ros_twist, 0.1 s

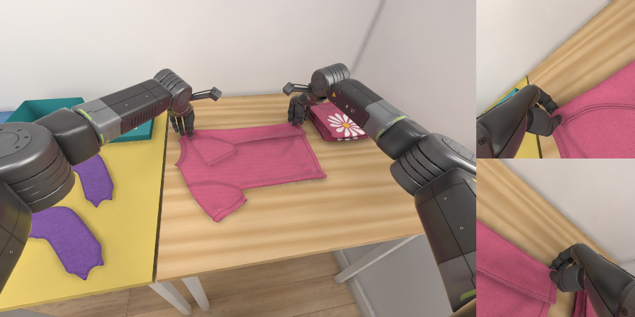R 716 -337 26, -10 0 -100, 100 0 -10, 0, tips 17 47 122, 23 59 126, 4 55 125, -13 51 121, -28 53 109. L 717 30 25, -9 0 -100, -100 1 9, 0, tips 15 -42 122, 18 -57 125, 5 -57 125, -13 -51 122, -28 -53 109. Base. Camera 165 -17 479, 67 -14 -73, -18 -98 3

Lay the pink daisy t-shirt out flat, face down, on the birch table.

right_twist: {linear: {x: 0.012, y: 0.001, z: -0.010}, angular: {x: -0.02, y: -0.15, z: -0.06}}
right_gripper: {position: 0.000}
right_thumb: {thumb_x: 0.000, thumb_y: 0.000, thumb_z: 0.000}
right_index: {index_x: 0.000, index_y: 0.000, index_z: 0.000}
right_middle: {middle_x: 0.000, middle_y: 0.000, middle_z: 0.000}
right_ring: {ring_x: 0.000, ring_y: 0.000, ring_z: 0.000}
right_little: {little_x: 0.000, little_y: 0.000, little_z: 0.000}
left_twist: {linear: {x: 0.011, y: -0.003, z: -0.014}, angular: {x: 0.00, y: -0.16, z: 0.08}}
left_gripper: {position: 0.000}
left_thumb: {thumb_x: 0.000, thumb_y: 0.000, thumb_z: 0.000}
left_index: {index_x: 0.000, index_y: 0.000, index_z: 0.000}
left_middle: {middle_x: 0.000, middle_y: 0.000, middle_z: 0.000}
left_ring: {ring_x: 0.000, ring_y: 0.000, ring_z: 0.000}
left_little: {little_x: 0.000, little_y: 0.000, little_z: 0.000}
cmd_vel: {linear: {x: 0.000, y: 0.000}, angular: {z: 0.00}}
